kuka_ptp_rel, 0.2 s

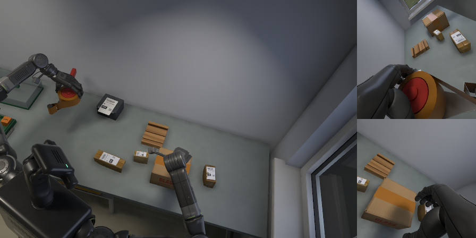R joints 91 58 -62 115 72 -86 43, 492 -230 261, 0 -1 -100, 99 17 0, 73, tips 15 3 125, 21 91 126, 4 91 125, -13 91 121, -27 93 108. L joints 106 69 -95 69 129 -76 -64, 516 437 211, 4 -9 -100, -49 87 -9, 96, tips 2 16 120, 23 -106 122, 4 -105 124, -16 -97 121, -32 -81 110. Torso joints 244. Base. Camera -140 -443 1387, 59 23 -77, 54 -83 16

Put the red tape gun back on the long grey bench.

R: PTP_REL {A1 0.02, A2 0.02, A3 0.02, A4 0.08, A5 0.01, A6 -0.04, A7 0.05}
R: GRIP(72.9)
L: PTP_REL {A1 0.02, A2 0.07, A3 0.01, A4 0.07, A5 0.00, A6 0.00, A7 0.01}
L: GRIP(90.8)
SET_base({forward 0.4, left 1.4, turn_left -0.12})
